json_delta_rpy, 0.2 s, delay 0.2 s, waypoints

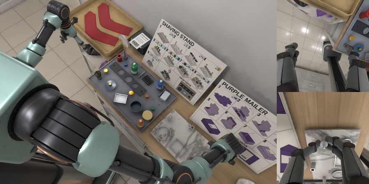R 322 -646 67, 0 0 -100, -96 29 0, 10, tips 0 -13 145, 12 14 146, -12 13 146. L 491 230 189, 0 0 -100, 0 -100 0, 126, tips 0 75 145, 12 -74 147, -12 -74 147. Base. Camera 62 -400 1032, 36 20 -91, 47 -88 0

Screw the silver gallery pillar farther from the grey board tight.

{"right": {"position": {"x": -0.5, "y": 0.6, "z": 0.9}, "rotation": {"roll": 0.0, "pitch": 0.0, "yaw": -0.2}, "grip": 0.17, "thumb": {"thumb_x": 0.0, "thumb_y": -7.0, "thumb_z": 0.5}, "index": {"index_x": 0.0, "index_y": 6.5, "index_z": 0.3}, "middle": {"middle_x": 0.0, "middle_y": 7.2, "middle_z": 0.2}}, "left": {"position": {"x": -0.2, "y": 1.6, "z": -0.7}, "rotation": {"roll": -0.1, "pitch": -0.1, "yaw": 0.0}}, "base": {"forward": 0.6, "left": -0.3, "turn_left": 0.0}}
